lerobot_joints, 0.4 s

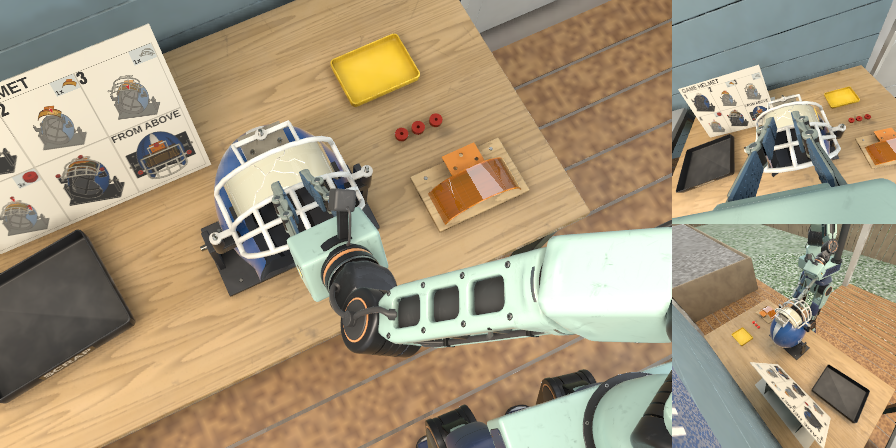R joints -35 18 23 132 -107 44 -40, 449 321 1099, 80 13 -58, 15 -99 -1, 29. Torso joints 434. Base. Camera 115 367 1976, 30 -9 -95, -29 -96 0
{"j1.pos": -34.8, "j2.pos": 17.9, "j3.pos": 23.1, "j4.pos": 132.3, "j5.pos": -107.2, "j6.pos": 44.3, "j7.pos": -39.7, "grip.pos": 21, "t1.pos": 433.7, "forward.pos": 0.0, "left.pos": 0.0, "turn_left.pos": 0.0}

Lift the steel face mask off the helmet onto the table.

{"j1.pos": -33.7, "j2.pos": 23.6, "j3.pos": 24.5, "j4.pos": 132.4, "j5.pos": -112.4, "j6.pos": 48.3, "j7.pos": -34.0, "grip.pos": 21, "t1.pos": 433.6, "forward.pos": 0.1, "left.pos": -0.2, "turn_left.pos": 0.0}
